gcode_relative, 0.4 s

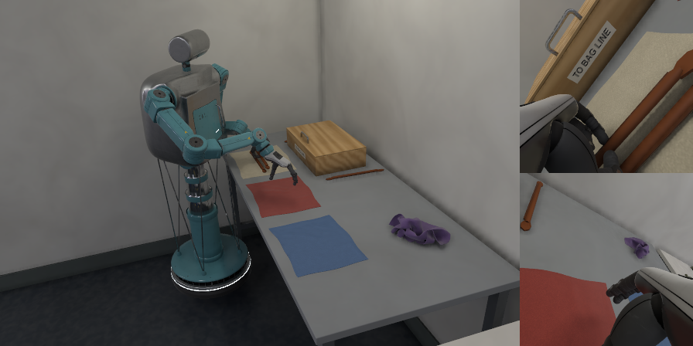R 559 -93 99, 0 0 -100, 100 0 0, 96, tips 15 -12 123, 21 106 124, 4 106 125. L 266 241 17, -12 12 -99, -73 -68 0, 4, tips 18 -33 107, 18 -59 108, 7 -44 66. Base. Camera 1310 -1580 963, -45 77 -44, 88 47 -8

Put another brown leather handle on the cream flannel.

T2 G91 G1 X1.3 Y0.4 Z-0.1 A0.0 B0.0 C0.5 S0.0
